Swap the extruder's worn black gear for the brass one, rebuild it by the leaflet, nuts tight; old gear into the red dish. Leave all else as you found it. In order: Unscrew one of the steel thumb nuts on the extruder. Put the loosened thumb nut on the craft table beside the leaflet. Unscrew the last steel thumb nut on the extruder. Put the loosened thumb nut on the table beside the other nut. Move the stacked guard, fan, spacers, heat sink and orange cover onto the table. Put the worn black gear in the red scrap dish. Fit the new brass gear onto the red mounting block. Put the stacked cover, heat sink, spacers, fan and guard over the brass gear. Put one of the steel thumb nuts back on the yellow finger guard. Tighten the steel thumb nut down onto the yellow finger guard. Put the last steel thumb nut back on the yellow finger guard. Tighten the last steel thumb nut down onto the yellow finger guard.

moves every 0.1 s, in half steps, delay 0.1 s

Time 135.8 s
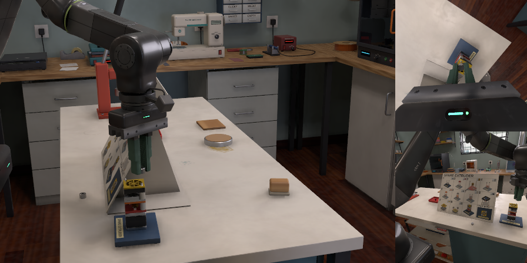C517 R470594488500600500430500428014e405498543

hold
hold
R496510502500498500500
R496524500500494500500
R498524500
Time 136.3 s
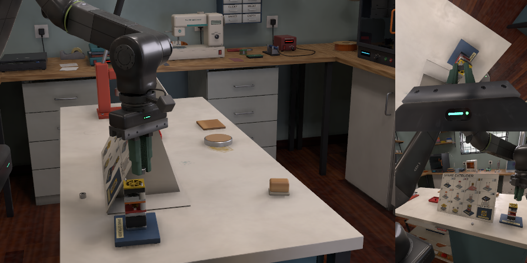C517 R470595488500600500431500427014e405498543

R498516502
R498510502
R498506502
hold
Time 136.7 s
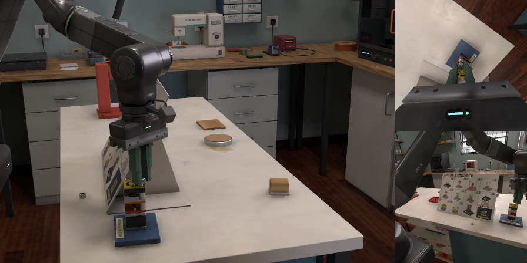C517 R470600488500600500433500426014e407500542

hold
R498500500500548500505
R498500500500598500500
R498500500500616500500
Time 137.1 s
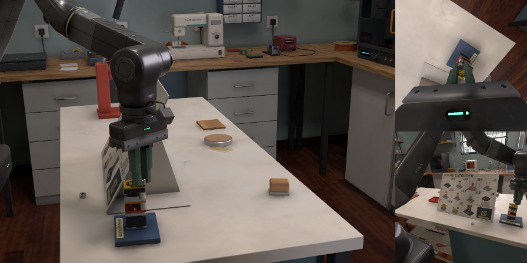C517 R470600488500600500423500436014e407500542

R498500500500618500500
R498500500500618500500
R498500500498618500500
R498500500498618500500
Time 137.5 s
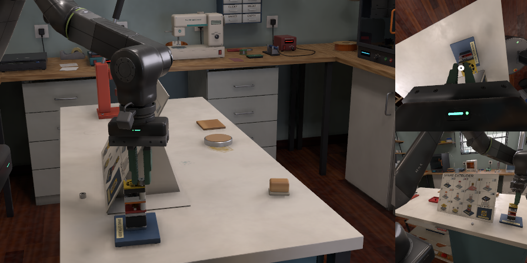C517 R470600488500600501402500519014e407500542

R498500502500618500500
R498500502500618500500
R498500502500618500500
R498500502500618500500
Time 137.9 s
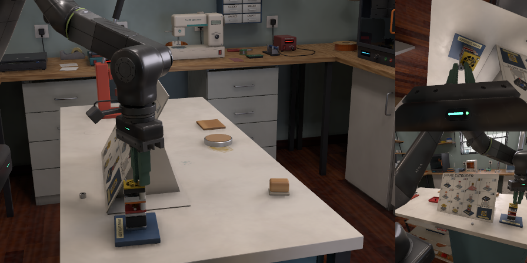C517 R470600488500600500453500589014e407500542

R498500502500618500500
R498500502500618500500
R498500502500618500500
R498500502500618500500
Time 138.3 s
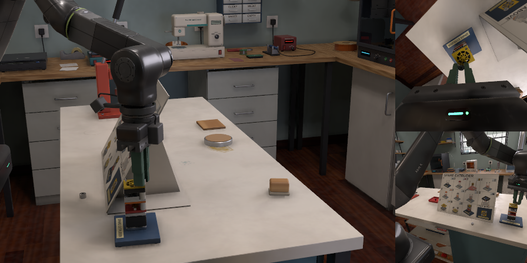C517 R470600488500600500540500592014e407500542

R498500502500618500500
R498500502500618500500
R498500502500618500500
R498500502500618500500
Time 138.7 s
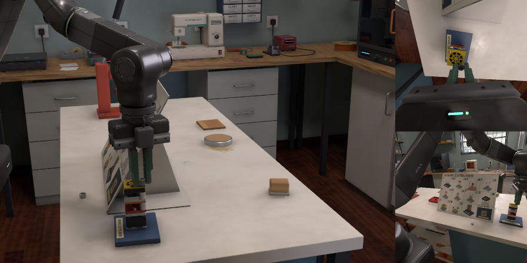C517 R470600488500600500596500527014e407500542

R498500502500618500500
R498500502500618500500
R498500502500618500500
R498500502500618500500
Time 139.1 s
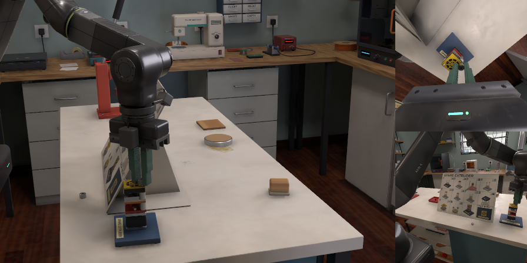C517 R470600488500600500581500441014e407500542

R498500500500618500500
R498500500500618500500
R498500500500610500510
R498500500498570500507
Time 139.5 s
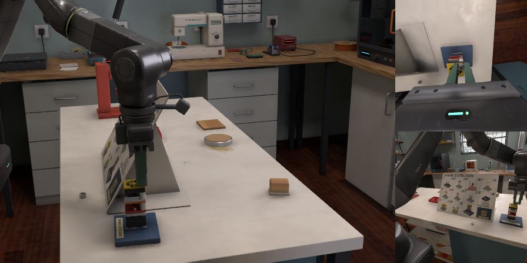C517 R470600488500600500505500400014e407500542

R498498500498528500500
R498498502500508500500
R498498502500494500500
R498498502500450500500
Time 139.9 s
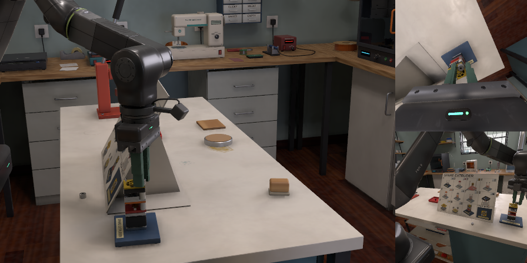C517 R470601488500600500472500404021e407500542

R498498502500406500500
R498498502500386498500
R498498502500384498500
R498498502500384500500
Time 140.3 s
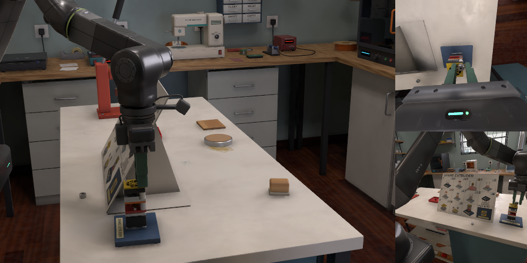C517 R470601488500600500531500405021e407500542

R498498502500382500500
R498498502500382500500
R498498500500384500500
R498498502500384500500
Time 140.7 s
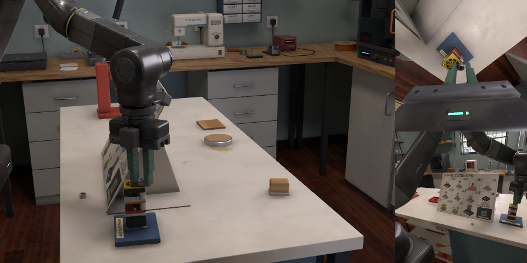C517 R470601488500600500593500464021e407500542

R498498502500382500500
R498496502500382500500
R498498502500384500500
R498498502500384500500
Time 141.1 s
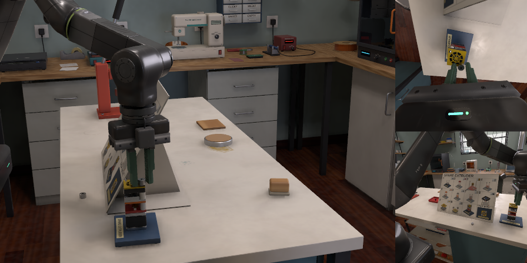C517 R470601488500600500586500550021e407500542

R498498502500382500500
R498498502500382498500
R498498502500384498500
R498498500498384500500
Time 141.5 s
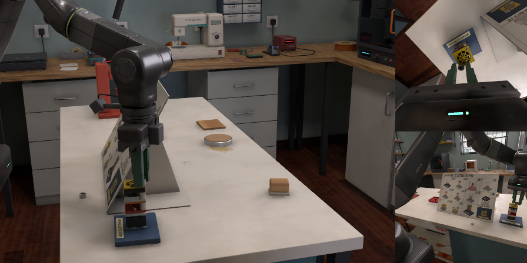C517 R470601488500600501515499599021e407500542

R498498500498382500500
R498498502500382500500
R498498502500384500500
R498498502500384500500
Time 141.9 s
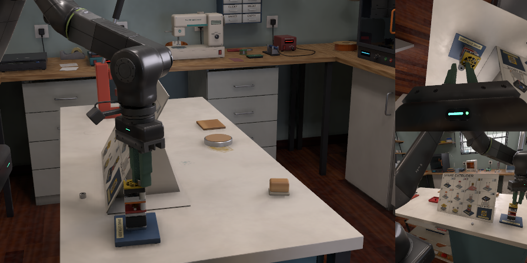C517 R470601488500600500432500574021e407500542

R498498502500382500500
R498498502500382500500
R498498502500384500500
R498498502500384498500
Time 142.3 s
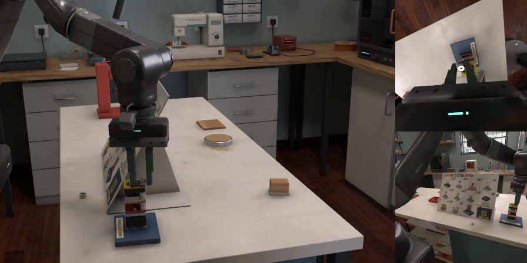C517 R470601488499600500400499493021e407500542

R498498502500390498489
R498496500498430500500
R498496502498472500500
R498498502
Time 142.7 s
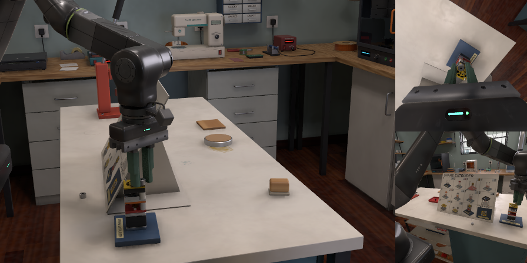C517 R470601488500600500431500428021e407500542

hold
hold
R498498502500500500495
R498498502500500500504
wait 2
R498498502500550500500
R498498502500598500500
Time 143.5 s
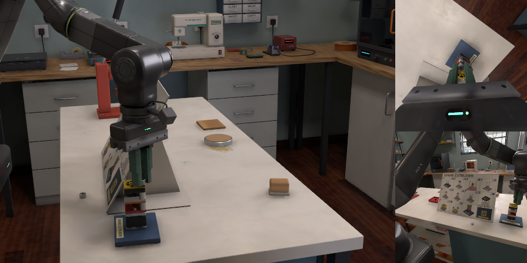C517 R470600488500600500429500429015e407500542

R498498502500614500500
R498498502500616498500
R498498502500618498500
R498498502500618500500
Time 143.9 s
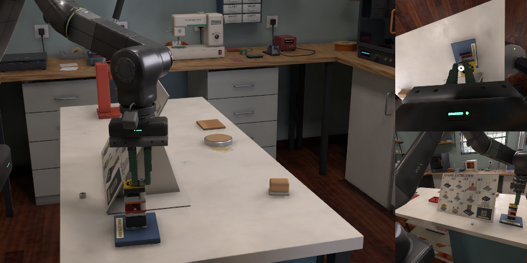C517 R470601488500600500400500509015e407500542

R498498502500618500500
R498498502500616500500
R498498502500616500500
R500498502500618498500
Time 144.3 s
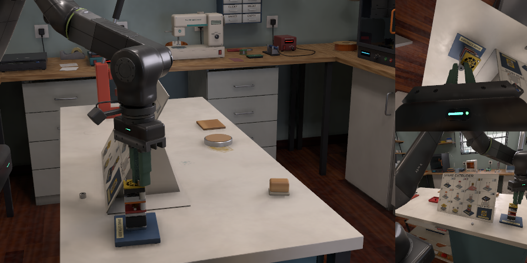C517 R470601488500600500444500583015e407500542

R500498502500618498500
R500498502500616500500
R500498500500616500500
R500498500500618498500
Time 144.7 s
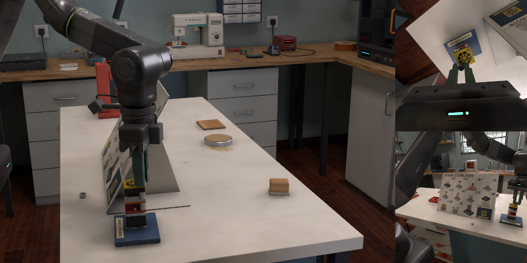C517 R470601488499600500530500596015e407500542

R500498500500618498500
R500498500500616498500
R498498500500616500500
R498498500498618500500
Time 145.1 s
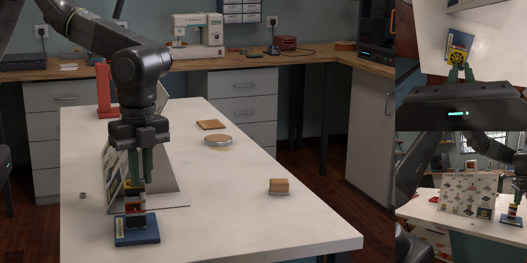C517 R470601488500600500593500537015e407500542

R498498500498618500500
R498498500500618498500
R498498500500618498500
R498498500498616500500
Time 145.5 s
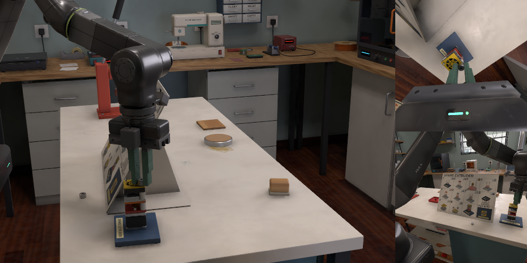C517 R470601488500600501587500450015e407500542

R498498500498616500500
R498498500500618500500
R498498500500618500500
R498498500500608500510
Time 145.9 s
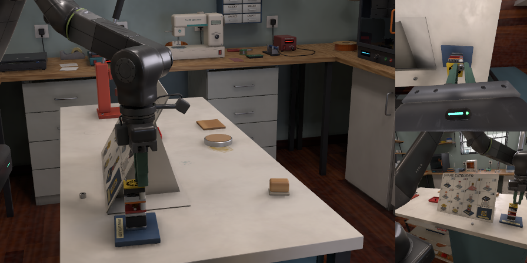C517 R470601488500600500516500401015e407500542

R498498500498570500506
R498498502498528500500
hold
R498498502500494500500
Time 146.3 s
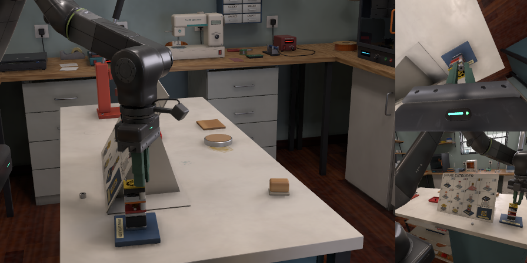C517 R470601488500600500473500404015e407500542

R498498500500452500500
R498498502500406500500
R498498502500386500500
R498498502500382500500
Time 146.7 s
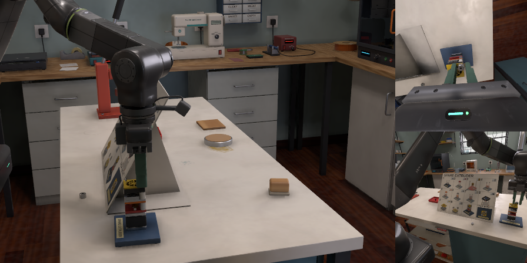C517 R470601488500600500520500402021e407500542

R498498502500382500500
R498498502500384500500
R498498502500384500500
R498498502500382500500
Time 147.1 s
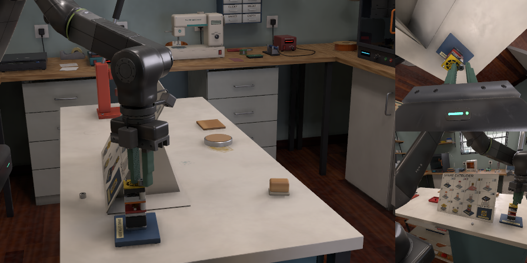C517 R470601488500600500589500454021e407500542

R498498502500382500500
R498498502500384500500
R498498502500384500500
R498498502500384500500
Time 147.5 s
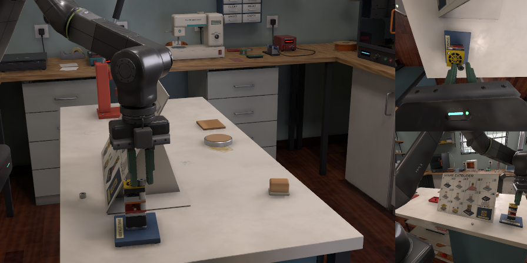C517 R470601488500600500592500540021e407500542

R496498502500382500500
R496498502500382500500
R498498500500384500500
R498498500500384500500
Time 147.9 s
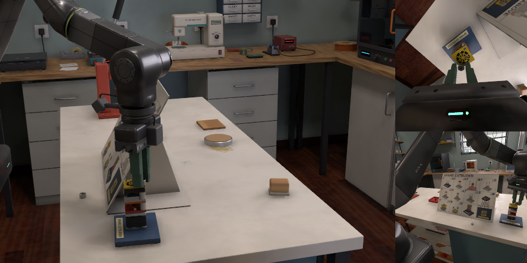C517 R470601488500600500526500597021e407500542

R498498502500382500500
R498498502500382500500
R498498502498384500500
R498498502498384500500
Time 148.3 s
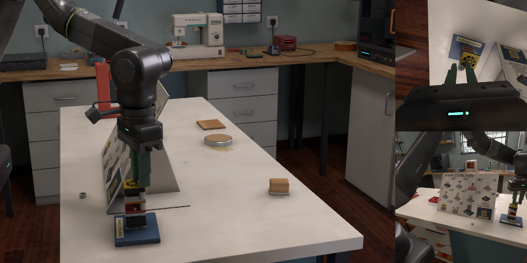C517 R470601488500600501441499581021e407500542

R498496502500382500500
R498498502500382500500
R498498502500384500500
R498498502500384500500
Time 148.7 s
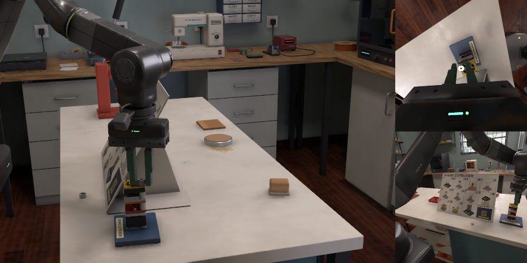C517 R470601488500600500400500505021e407500542

R498498500500384500500
R498498500500390498489
R498498502500430498500
R498496502500472500500
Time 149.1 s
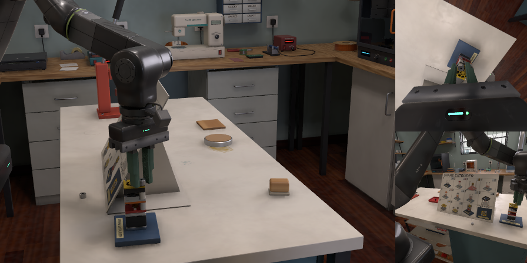C517 R470601488500600500428500430021e407500542

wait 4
R498498502500500500495
hold
hold
R498498502500548500500
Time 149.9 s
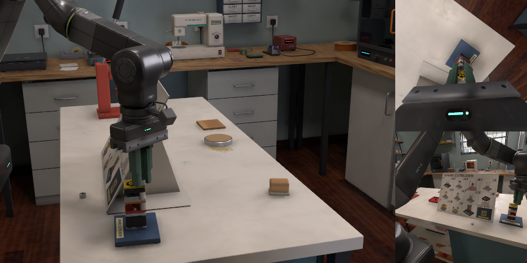C517 R470601488500600500433500426015e407500542

R498498502500598500500
R498498502500616500500
R498498502500618500500
R498498502500618500500
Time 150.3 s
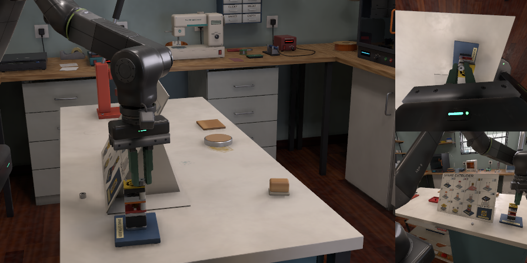C517 R470601488500600500403500476015e407500542

R498498502500616500500
R498498502500616500500
R498498502500618500500
R498498502500618500500
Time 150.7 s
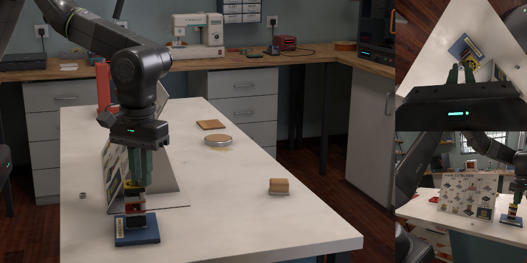C517 R470601488500600500420500560015e407500542

R498498502500616500500
R498498502500616500500
R498498502500618500500
R498498502500618500500
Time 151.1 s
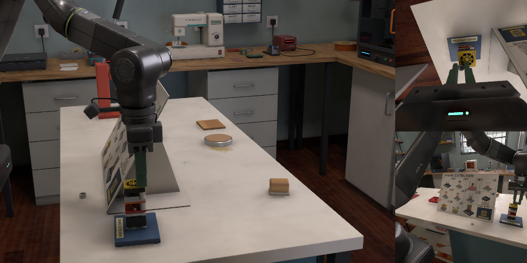C517 R470601488500600500497500600015e407500542

R498498502500616500500
R498498500500616500500
R498498500500618500500
R498498500500618500500
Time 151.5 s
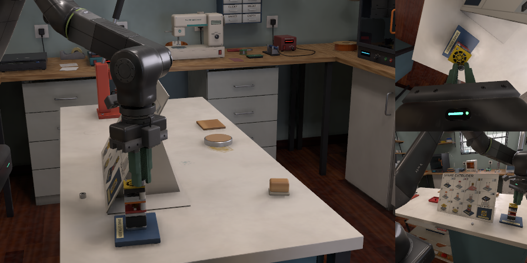C517 R470601488500600500576500565015e407500542

R498498500500616500500
R498498500500616500500
R498498500500618500500
R498498500500618500500
